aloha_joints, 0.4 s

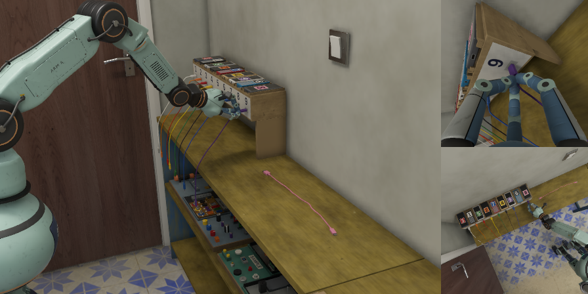R joints -23 49 85 -153 28 -17, 725 268 940, 88 17 -45, -45 -1 -89, 0, tips 0 -4 144, 8 5 147, -6 3 148. Torso joints 277. Base. Camera 10 -1189 1460, 38 85 -37, 90 -43 -5
[-0.400, 0.856, 1.489, -2.671, 0.482, -0.304, 0.00, 0.000, -0.004, 0.144, 0.008, 0.005, 0.147, -0.006, 0.003, 0.148, 0.277, 0.000, 0.000, 0.000]

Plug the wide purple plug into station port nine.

[-0.403, 0.855, 1.496, -2.676, 0.494, -0.298, 0.18, 0.000, -0.020, 0.147, 0.019, 0.011, 0.147, -0.018, 0.010, 0.147, 0.277, 0.000, 0.000, 0.000]
